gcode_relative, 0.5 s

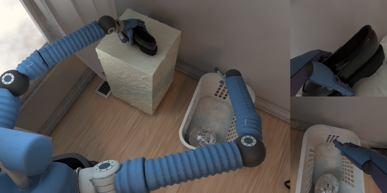R 476 -933 415, -8 49 -87, 14 -86 -50, 47, tips 78 101 98, 36 157 114, 6 170 120, -24 160 116. L 823 -533 679, -3 -25 -97, -51 84 -20, 82, tips 15 3 146, 22 -92 143, 6 -95 143, -11 -98 138. Camera 19 -392 1713, 40 -8 -91, -26 -97 -2

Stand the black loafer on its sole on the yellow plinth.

T1 G91 G1 X0.2 Y0.1 Z0.0 A0.0 B0.0 C0.0 S47.9
T2 G91 G1 X0.3 Y0.1 Z-0.4 A0.0 B0.0 C0.0 S69.4
T2 M100 (thumb) -0.6 -1.4 0.3
